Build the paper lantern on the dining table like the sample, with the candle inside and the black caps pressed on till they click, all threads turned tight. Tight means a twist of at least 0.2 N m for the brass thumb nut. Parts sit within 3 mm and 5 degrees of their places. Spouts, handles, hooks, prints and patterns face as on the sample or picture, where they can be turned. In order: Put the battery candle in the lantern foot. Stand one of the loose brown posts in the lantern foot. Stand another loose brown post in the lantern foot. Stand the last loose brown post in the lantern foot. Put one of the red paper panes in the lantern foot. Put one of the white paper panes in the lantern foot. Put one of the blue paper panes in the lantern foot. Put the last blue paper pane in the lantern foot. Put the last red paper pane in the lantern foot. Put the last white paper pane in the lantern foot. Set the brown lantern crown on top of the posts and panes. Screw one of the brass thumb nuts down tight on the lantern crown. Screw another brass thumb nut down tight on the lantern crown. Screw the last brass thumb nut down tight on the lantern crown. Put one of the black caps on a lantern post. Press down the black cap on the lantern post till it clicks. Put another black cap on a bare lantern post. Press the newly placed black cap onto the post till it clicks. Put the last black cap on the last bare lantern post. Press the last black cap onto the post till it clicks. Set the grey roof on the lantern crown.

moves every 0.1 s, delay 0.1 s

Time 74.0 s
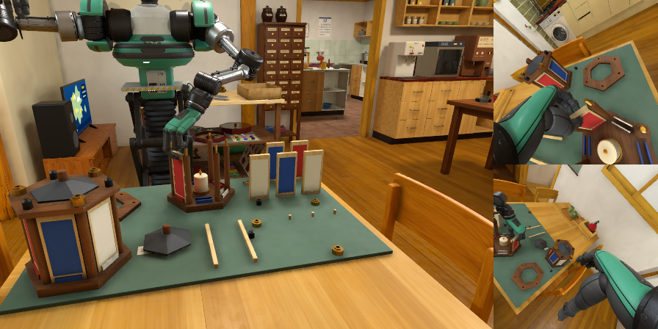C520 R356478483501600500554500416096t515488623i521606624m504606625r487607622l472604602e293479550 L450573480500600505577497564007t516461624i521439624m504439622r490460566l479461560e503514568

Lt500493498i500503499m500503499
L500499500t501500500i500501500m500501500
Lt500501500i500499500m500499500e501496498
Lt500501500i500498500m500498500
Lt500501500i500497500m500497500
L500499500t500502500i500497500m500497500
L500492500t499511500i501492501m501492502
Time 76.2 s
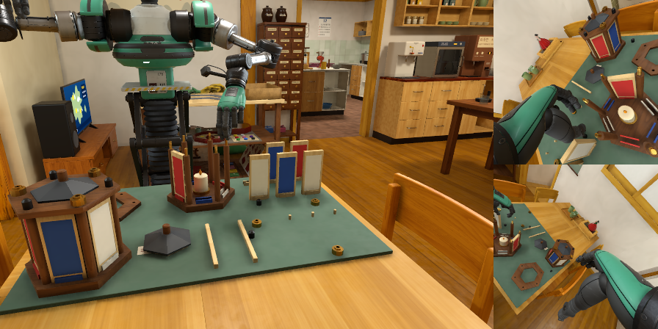C520 R356478483501600500554500416096t515488623i521606624m504606625r487607622l472604602e293479550 L487560486499600502517498598031t515476625i523430625m506430625r490460566l479461560e523505588

L537509507499482500500
L536511506499483499500
L531515506500486499500
L524517504500489500500
L514517503500492500500
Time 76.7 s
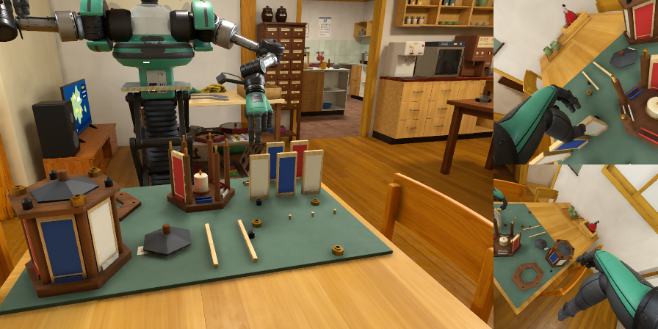C520 R356478483501600500554500416096t515488623i521606624m504606625r487607622l472604602e293479550 L506565490499600500487500599031t515476625i523430625m506430625r490460566l479461560e526505595

L505513501
L500508500
L499502500500499500500
hold
hold
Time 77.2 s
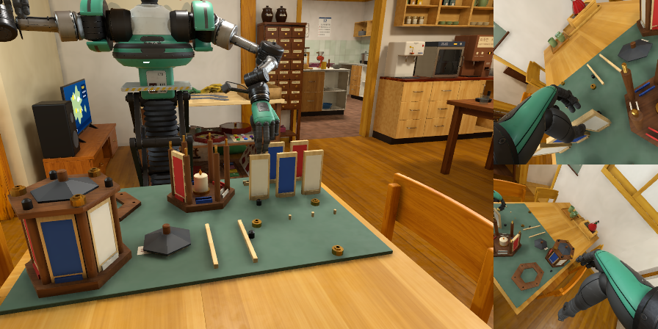C520 R356478483501600500554500416096t515488623i521606624m504606625r487607622l472604602e293479550 L509571490498600500479499598031t515476625i523430625m506430625r490460566l479461560e525507595

hold
hold
hold
L500504500499500499500
L500508500
L500512500
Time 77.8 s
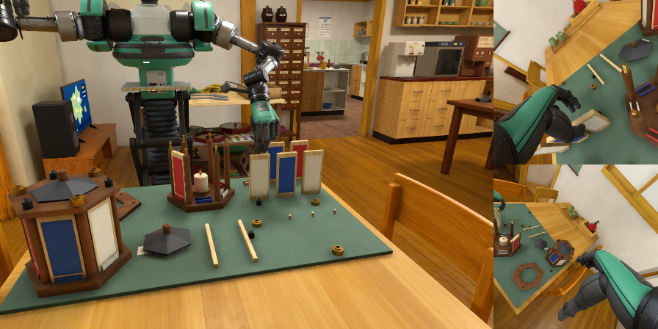C520 R356478483501600500554500416096t515488623i521606624m504606625r487607622l472604602e293479550 L510571490499600500479500598031t515476625i523430625m506430625r490460566l479461560e525507596

L501513500
L501513500
L500510500
L499506500
hold
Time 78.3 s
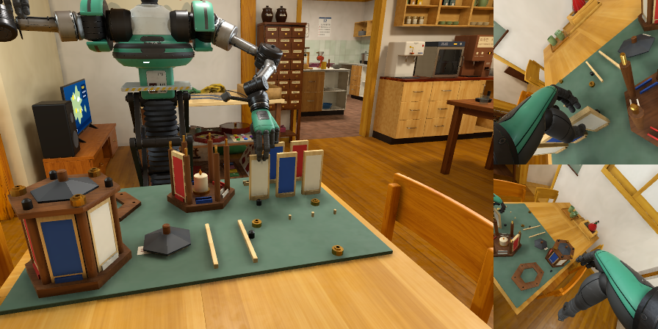C520 R356478483501600500554500416096t515488623i521606624m504606625r487607622l472604602e293479550 L510578490499600500479500598031t515476625i523430625m506430625r490460566l479461560e524509595

hold
hold
Lt500493501i499503501m498504501
Lt501490500i499506499m498507498
Lt501489499i499507498m498507497
Lt502486497i499507498m499507497
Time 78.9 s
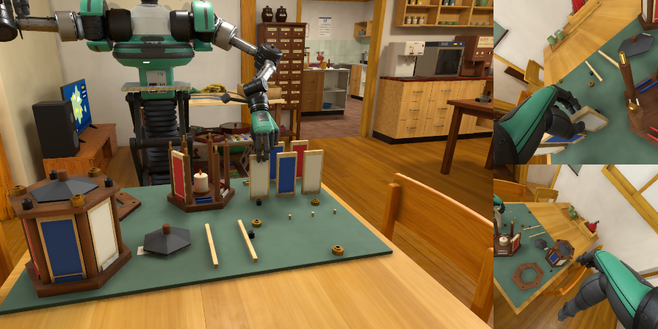C520 R356478483501600500554500416096t515488623i521606624m504606625r487607622l472604602e293479550 L509578490499600499479500598020t515469625i522434625m504435624r490460566l479461560e524509595

Lt502487497i499506498m500507497
Lt502489497i500505499
Lt501488497i500505499m501507497
Lt501486495
Lt500486495
Lt500485495m500506497
Lt500486495
Li499506498
L500498501
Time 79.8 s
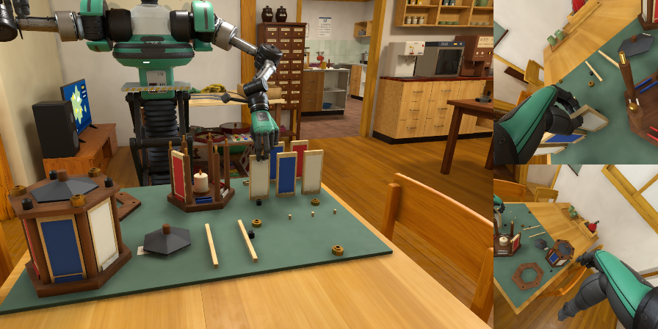C520 R356478483501600500554500416096t515488623i521606624m504606625r487607622l472604602e293479550 L509578490499600500479500598007t516460624i522438624m504438623r490460566l479461560e524509595

L500492500
L500486500
L500483500500498500500e504492500
L499483500500495500500e503493499
L498485499500491500500e501497498
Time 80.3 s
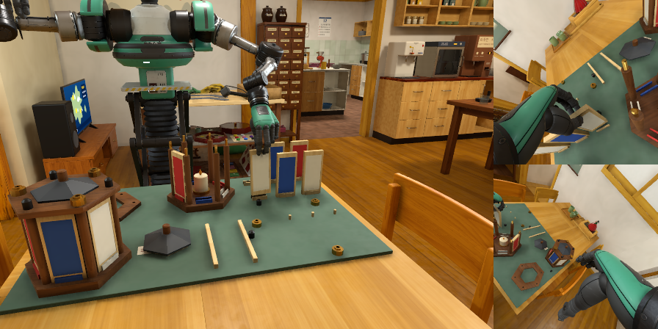C520 R356478483501600500554500416096t515488623i521606624m504606625r487607622l472604602e293479550 L510573490499600499477500597007t516460624i522438624m504439622r490460566l479461560e525507595

L495487497499488501500e498501495
L492490495499486501500
L489492495500484501500
L487495494500483501500
L487497493500482500500
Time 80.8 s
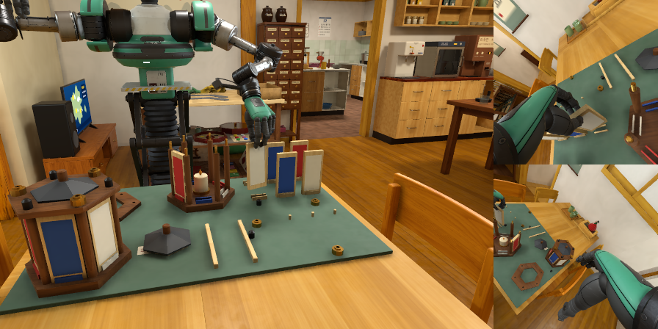C520 R356478483501600500554500416096t515488623i521606624m504606625r487607622l472604602e293479550 L506567488498600499454500589007t516460624i522438624m504439622r490460566l479461560e524508592

L487498494500481500500
L487499494500482501500
L488500495500483501500
L488500496501484501500
L488500497501485500500
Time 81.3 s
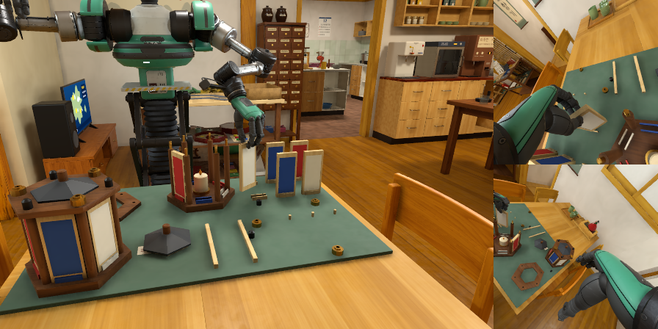C520 R356478483501600500554500416096t515488623i521606624m504606625r487607622l472604602e293479550 L499567485497600498427499569007t516460624i522438624m504439622r490460566l479461560e517513583

L488500497500486500500
L489501498500486501500
L489501499500487501500e489502488
L490502500500489500500
L490501501500490500500
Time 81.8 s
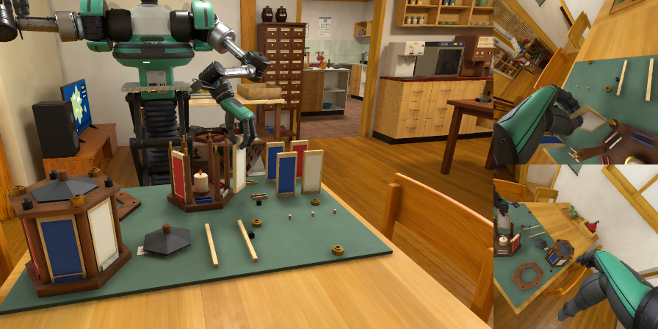C520 R356478483501600500554500416096t515488623i521606624m504606625r487607622l472604602e293479550 L493567484496600497412498548007t516460624i522438624m504439622r490460566l479461560e510516576

L491501501501491501500
L492501501501492501500
L493501501500493500500
L494501501500494500500
L495501502500495500500
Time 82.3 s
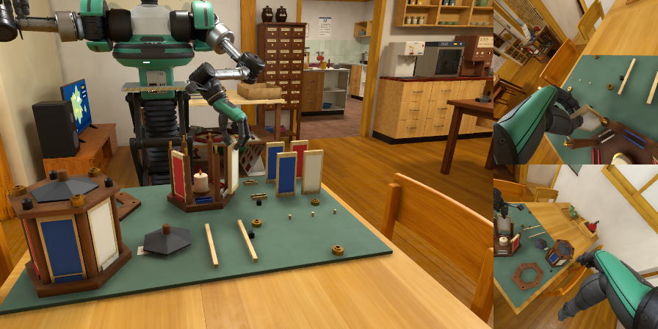C520 R356478483501600500554500416096t515488623i521606624m504606625r487607622l472604602e293479550 L489568484496600497406497534007t516460624i522438624m504439622r490460566l479461560e505517572

L496501501500497500500
hold
hold
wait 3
L495499502
L491499503499502499500
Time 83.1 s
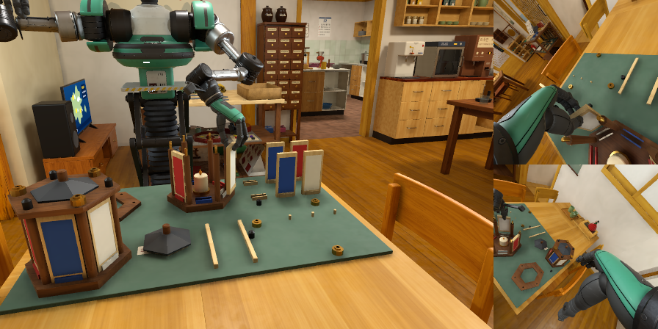C520 R356478483501600500554500416096t515488623i521606624m504606625r487607622l472604602e293479550 L488568484496600497405497531007t516460624i522438624m504439622r490460566l479461560e503518571

L488500504
L487501504499502499500
L487502504
L489502504
L493501502
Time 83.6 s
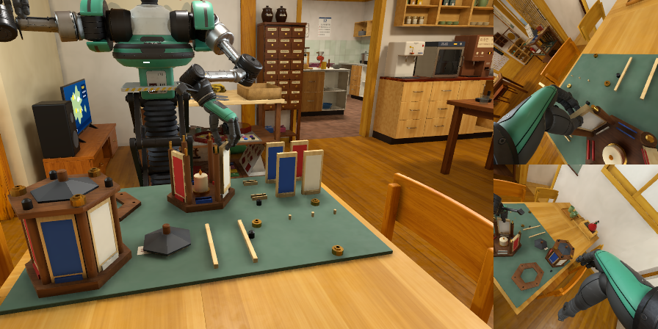C520 R356478483501600500554500416096t515488623i521606624m504606625r487607622l472604602e293479550 L482569486497600496406499534007t516460624i522438624m504439622r490460566l479461560e502519571

hold
hold
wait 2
L500501501
L500503501501501500500
L500505500
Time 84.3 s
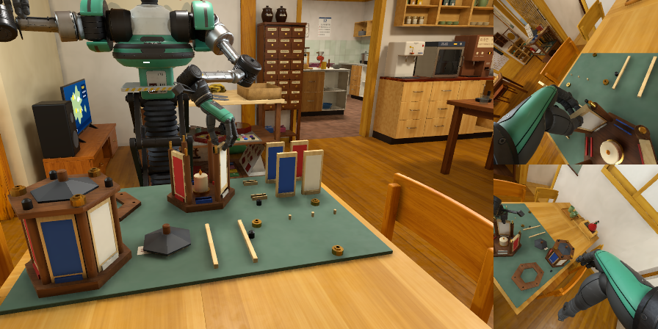C520 R356478483501600500554500416096t515488623i521606624m504606625r487607622l472604602e293479550 L480569487497600496406499534007t516460624i522438624m504439622r490460566l479461560e501520571

L500505500
L500505500
L500505500
L500505500
L500504500
